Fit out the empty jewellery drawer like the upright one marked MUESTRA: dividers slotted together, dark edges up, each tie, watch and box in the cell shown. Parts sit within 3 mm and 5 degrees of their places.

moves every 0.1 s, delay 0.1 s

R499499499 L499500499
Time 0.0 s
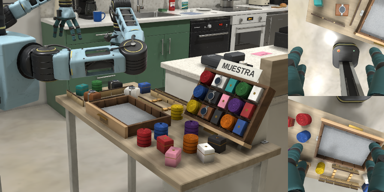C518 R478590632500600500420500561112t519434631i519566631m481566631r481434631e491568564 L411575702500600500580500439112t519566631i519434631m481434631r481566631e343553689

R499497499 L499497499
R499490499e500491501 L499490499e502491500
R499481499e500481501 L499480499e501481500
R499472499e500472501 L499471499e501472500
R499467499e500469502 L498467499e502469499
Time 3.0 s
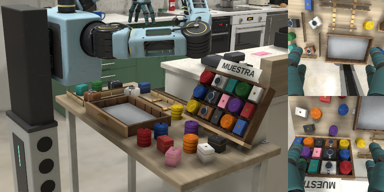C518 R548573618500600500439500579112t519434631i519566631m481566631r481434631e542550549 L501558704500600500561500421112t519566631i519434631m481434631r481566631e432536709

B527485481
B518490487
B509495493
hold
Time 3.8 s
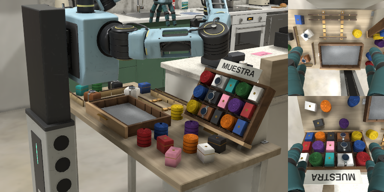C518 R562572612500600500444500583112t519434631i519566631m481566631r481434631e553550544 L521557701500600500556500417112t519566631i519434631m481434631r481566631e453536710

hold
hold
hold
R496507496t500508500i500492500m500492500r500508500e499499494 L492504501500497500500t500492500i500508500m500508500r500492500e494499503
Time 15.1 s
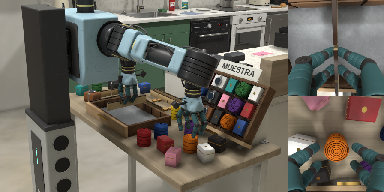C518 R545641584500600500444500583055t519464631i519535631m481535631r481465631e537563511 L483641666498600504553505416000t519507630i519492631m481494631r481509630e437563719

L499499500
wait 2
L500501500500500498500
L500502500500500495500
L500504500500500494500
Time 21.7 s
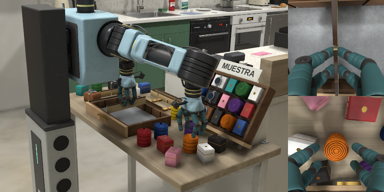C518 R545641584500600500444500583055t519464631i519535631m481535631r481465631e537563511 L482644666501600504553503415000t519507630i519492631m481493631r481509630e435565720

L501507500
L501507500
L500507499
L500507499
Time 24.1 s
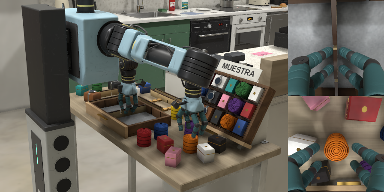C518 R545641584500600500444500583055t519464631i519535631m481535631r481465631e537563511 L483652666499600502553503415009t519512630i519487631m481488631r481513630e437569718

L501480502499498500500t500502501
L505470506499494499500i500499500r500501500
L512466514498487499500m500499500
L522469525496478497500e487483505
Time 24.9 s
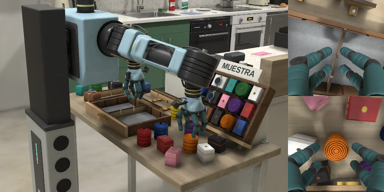C518 R545641584500600500444500583055t519464631i519535631m481535631r481465631e537563511 L492639676503600497577496436013t519515631i519485631m481485631r481515631e431563721

L538499543497461492500
L539500543498461492500
L539500543499461491500
L539500542500461491500e511501498
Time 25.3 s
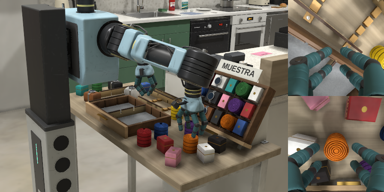C518 R545641584500600500444500583055t519464631i519535631m481535631r481465631e537563511 L506638690512599496596487475013t519515631i519485631m481485631r481515631e431563721

L539500542501461491500
L538500541502462491500
L537500540503463491500
L533501535504466492500
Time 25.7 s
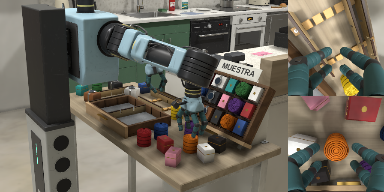C518 R545641584500600500444500583055t519464631i519535631m481535631r481465631e537563511 L519638703521598503596478518013t519515631i519485631m481485631r481515631e435564720

L528502530504471493500
L521504522503478495500
L514504515502486496500
L507503508502492498500
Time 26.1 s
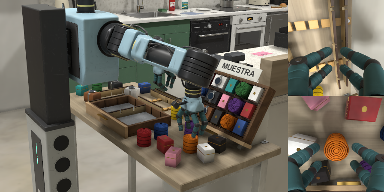C518 R545641584500600500444500583055t519464631i519535631m481535631r481465631e537563511 L529639714525596514583471548013t519515631i519485631m481485631r481515631e442566718

L503501503
hold
hold
hold
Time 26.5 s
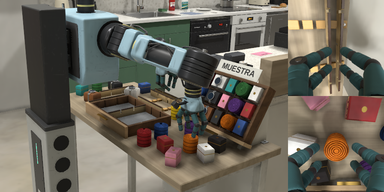C518 R545641584500600500444500583055t519464631i519535631m481535631r481465631e537563511 L531640716526595517579469554013t519515631i519485631m481485631r481515631e444567717

L499505500
L498511501
L498520501
L498526501
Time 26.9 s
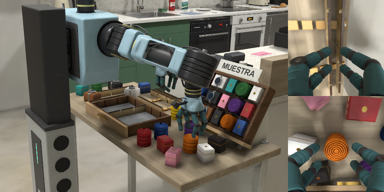C518 R545641584500600500444500583055t519464631i519535631m481535631r481465631e537563511 L531642717526595517578469554013t519515631i519485631m481485631r481515631e444567716

L499530500
L499530500
L499525499
L498519499
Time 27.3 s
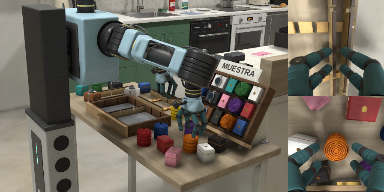C518 R545641584500600500444500583055t519464631i519535631m481535631r481465631e537563511 L531651717526595517579469554013t519515631i519485631m481485631r481515631e445571715

L499511500
hold
L499501500
hold
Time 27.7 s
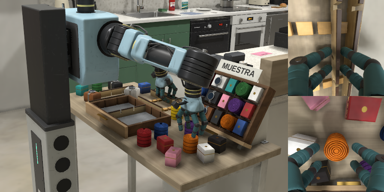C518 R545641584500600500444500583055t519464631i519535631m481535631r481465631e537563511 L531655717526595517579469553013t519515631i519485631m481485631r481515631e446574714

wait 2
Lt500495500i500505500m500505500r500495500
hold
Lt500495500i500505500
Lt500495500i500505500m500505500r500495500
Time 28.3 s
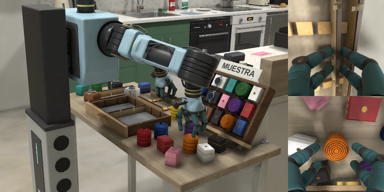C518 R545641584500600500444500583055t519464631i519535631m481535631r481465631e537563511 L531655717526595517579469553006t519511631i519489631m481489631r481511631e446574714

Lt499500500i500501500m500501500r500495500
Lt500498499i500502499m500502499r500499499
Lt500488494i500518491m500517491r500484492
Lt500478488i500532480m500532480r500470481
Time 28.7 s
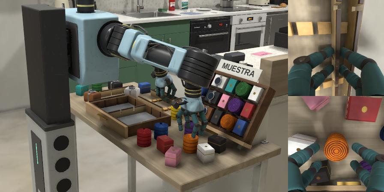C518 R545641584500600500444500583055t519464631i519535631m481535631r481465631e537563511 L531655717526595517579469553004t518510631i519489631m481489631r481510631e446574714

L499498500t500473482i500539469m500539470r500463471
L499490500t500475483i500539470m500538471r500464472
L499480499t500475484
L495466494500500501500e494483507
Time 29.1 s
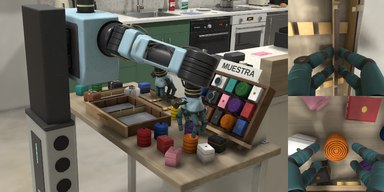C518 R545641584500600500444500583055t519464631i519535631m481535631r481465631e537563511 L531654717526595517579469553000t519507630i519491631m481491630r481507630e446573714

L488456487499500502500t500476485e488477510
L476456474498500504500
L465462462497500505500
L457475452496500507500
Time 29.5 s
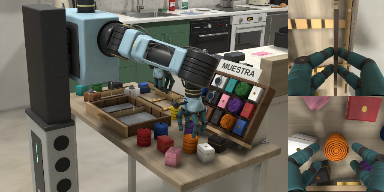C518 R545641584500600500444500583055t519464631i519535631m481535631r481465631e537563511 L527641712524596516579471554000t519506630i519491631m481491630r481506630e442567717

L453485447496500508500
L450494444496500509500
L449497443496500509500e490497503
L449500443495500509500
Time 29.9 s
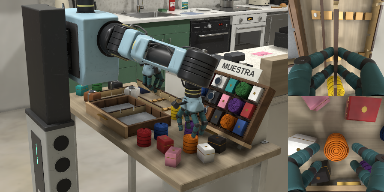C518 R545641584500600500444500583055t519464631i519535631m481535631r481465631e537563511 L512636695516598513581479555000t519506630i519491631m481491630r481506630e436565720

L450501444495500509500
L454503449495500508500
L460505456496500507500
L470508467497500506500
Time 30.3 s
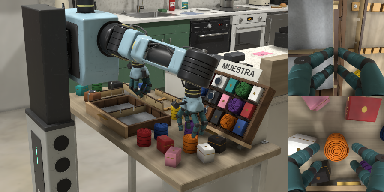C518 R545641584500600500444500583055t519464631i519535631m481535631r481465631e537564511 L496637677508599508582489556000t519506630i519491631m481491630r481506630e434565720

L479509478
L488507488
hold
L497501498
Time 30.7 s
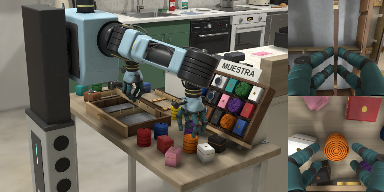C518 R545641584500600500444500583055t519464631i519535631m481535631r481465631e537564511 L489640670504600507583493556000t519506630i519491631m481491630r481506630e434567719

hold
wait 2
L499501500499500500500
L499503500499500501500t500477486i500539470m500538470r500466474
L500506500498500501500
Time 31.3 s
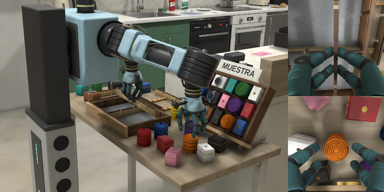C518 R545641584500600500444500583055t519464631i519535631m481535631r481465631e537564511 L489640670503600506583494556000t519506630i519491631m481491630r481506630e434568719

L500507500
L500507500
L499506500
L499505499
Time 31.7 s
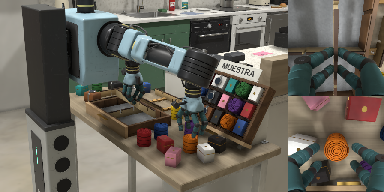C518 R545641584500600500444500583055t519464631i519535631m481535631r481465631e537564511 L489642670502600504583495556000t519507630i519491631m481491630r481506630e434569719

L500505498
L500505498499499499500
L499506500498499498500
L499507500497500498500
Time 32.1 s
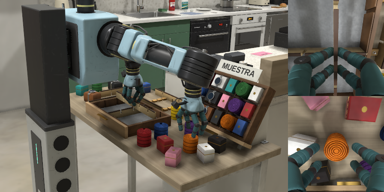C518 R545641584500600500444500583055t519464631i519535631m481535631r481465631e537564511 L489644670503600504583496556000t519507630i519491631m481491630r481506630e435570719

L499507500
L499508500
L499507500i500539469
L499507500
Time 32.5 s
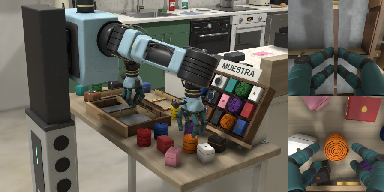C518 R545641584500600500444500583055t519464631i519535631m481535631r481465631e537564511 L489647670504600501583496556000t519507630i519491631m481491630r481506630e433570719

L499507500
L499507500
L499507500
L499507500
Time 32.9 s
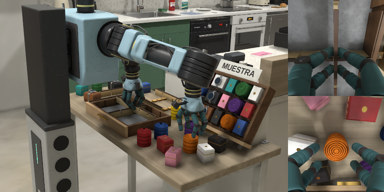C518 R545641584500600500444500583055t519464631i519535631m481535631r481465631e537564511 L489649670504600502583496556000t519507630i519491631m481491630r481506630e433572719

L499507500
L499507500
L499506500
L499504500
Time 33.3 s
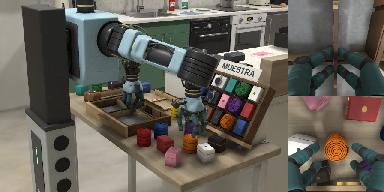C518 R545641584500600500444500583055t519464631i519535631m481535631r481465631e537564511 L489652670504600502583496556000t519507630i519491631m481491630r481506630e433573718

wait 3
Lt500484491i500530480m500530480r500474483
Lt500495498i500510496m500509496r500492496
Lt500501500i500499500m500499500r500501500
Lt500503500i500497500m500497500r500503500
L499501500t500505500i500495500m500495500r500506500
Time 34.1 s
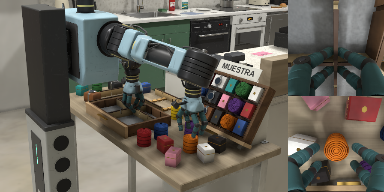C518 R545641584500600500444500583055t519464631i519535631m481535631r481465631e537564511 L489652670504600502583496556003t519508630i519489631m481489631r481508630e434573718

Lt500507500i500494499m500494499r500508500
Lt500507501i500495500m500495500r500507501
Lt500504501i500497500m500498500r500504501
L499497499
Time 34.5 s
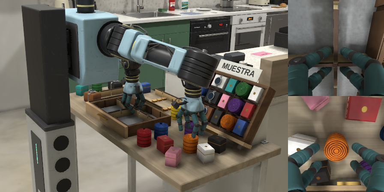C518 R545641584500600500444500583055t519464631i519535631m481535631r481465631e537564511 L489653670504600502583496556016t519516630i519484631m481484630r481516631e434573718

L499489499e501492502
L501479502
L507469509501500499500
L517465519
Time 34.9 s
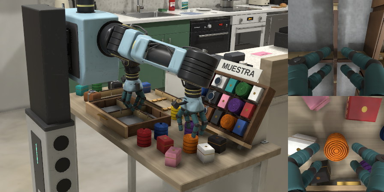C518 R545641584500600500444500583055t519464631i519535631m481535631r481465631e537563511 L490649670504600502583495556017t519516631i519483631m481484631r481516631e434572719

L530470533502500498500
L542478545502500498500
L549488553503500497500
L552494557503500497500
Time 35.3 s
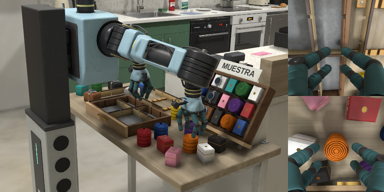C518 R545641584500600500444500583055t519464631i519535631m481535631r481465631e537563511 L498640679506600503583493556017t519516631i519483631m481484631r481517631e434567720

L553497558503500496500e522495495
L553498558503500496500
L553499558503500495500
L551500557504500495500
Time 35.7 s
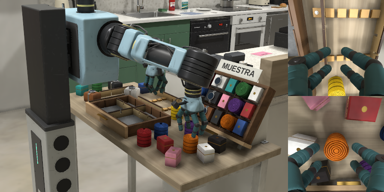C518 R545641584500600500444500583055t519464631i519535631m481535631r481465631e537563511 L518639700509599506582490556017t519516631i519483631m481484631r481517631e440565718

L547501552
L540502545504500496500
L531503534
L521504524
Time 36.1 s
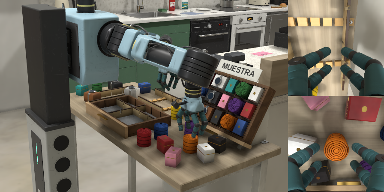C518 R545641584500600500444500583055t519464631i519535631m481535631r481465631e537563511 L533639716512599508582485555017t519516631i519483631m481484631r481517631e451566714

L511503513502500498500
hold
hold
hold
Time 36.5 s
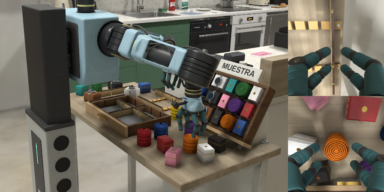C518 R545641584500600500444500583055t519464631i519535631m481535631r481465631e537563511 L538640721514599510582483555017t519516631i519483631m481484631r481517631e455567711

L499500500
hold
L499502500
L499508500500499499500
L499517500
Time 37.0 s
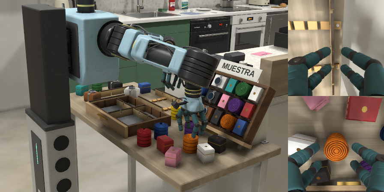C518 R545641584500600500444500583055t519464631i519535631m481535631r481465631e537563511 L538640721514598510582483555017t519516631i519483631m481484631r481517631e455567711

L499528500
L499535500
L499534500
L499527500
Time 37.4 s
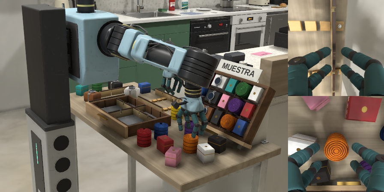C518 R545641584500600500444500583055t519464631i519535631m481535631r481465631e537563511 L538648721515598510581482556017t519516631i519483631m481484631r481517631e457571709

L499516499
hold
hold
hold
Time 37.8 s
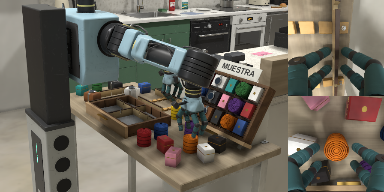C518 R545641584500600500444500583055t519464631i519535631m481535631r481465631e537563511 L538655721515598510581482556017t519516631i519483631m481484631r481517631e458574707

Lt500499500i500501500r500499500
Lt500495500i500504500m500504500r500495500
hold
Lt500495500i500504500r500495500
Lt500495500i500504500m500504500r500495500
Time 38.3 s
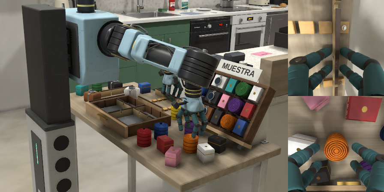C518 R545641584500600500444500583055t519464631i519535631m481535631r481465631e537563511 L538655721515598510581482556011t519513631i519486631m481486631r481513631e458575707

Lt500495500i500504500m500504500r500495500
Lt500495500i500504500r500495500
Lt500501500i500499500m500499500r500495500
Lt500493497i500510496m500510496r500490496
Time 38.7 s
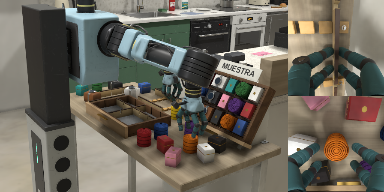C518 R545641584500600500444500583055t519464631i519535631m481535631r481465631e537563511 L538655721515598510581482556003t519509631i519489631m481489631r481509631e458575707

Lt500483490i500526485m500526485r500476485
Lt500474484i500538473m500538473r500465472
L498494500t500475483i500539471m500539471r500464470
L498485500i500538471m500538471
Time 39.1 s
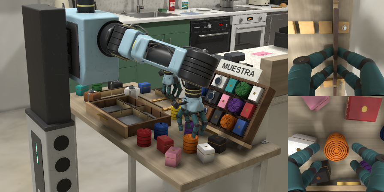C518 R545641584500600500444500583055t519464631i519535631m481535631r481465631e537563511 L538655721515598510581482556000t519506630i519490630m481490630r481506631e458575707

L495472497t500476484r500465471
L490459491
L479456480499500501500
L467459469499500503500
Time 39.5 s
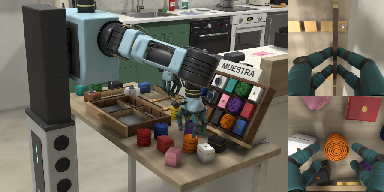C518 R545641584500600500444500583055t519464631i519535631m481535631r481465631e537563511 L537648720515598510581482556000t519506630i519491630m481490630r481506630e455571710

L456471458498501504500
L449482452498500504500e467487516
L446491449498500504500
L445497447498500504500
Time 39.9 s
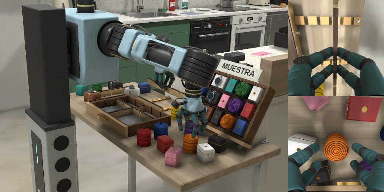C518 R545641584500600500444500583055t519464631i519535631m481535631r481465631e537563511 L525637708513599509582484555000t519506630i519491630m481490630r481506630e444565717

L444499446497500505500
L444500446
L445500447497500505500
L445500447e485501503
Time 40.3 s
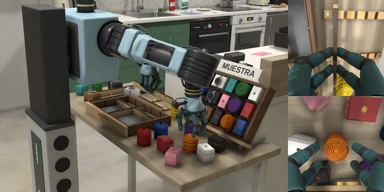C518 R545641584500600500444500583055t519464631i519535631m481535631r481465631e537563511 L507636692509599508582488556000t519506630i519491630m481490630r481506630e435564720

L445500447498501505500
L445501447498501505500
L448503450
L454505456498500504500
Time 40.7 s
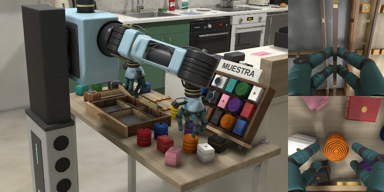C518 R545641584500600500444500583055t519464631i519535631m481535631r481465631e537564511 L490637675506600506583492556000t519506630i519491630m481490630r481506630e431565721

L463507465
L474509475t500477485i500538470
L484508485499500502500
hold
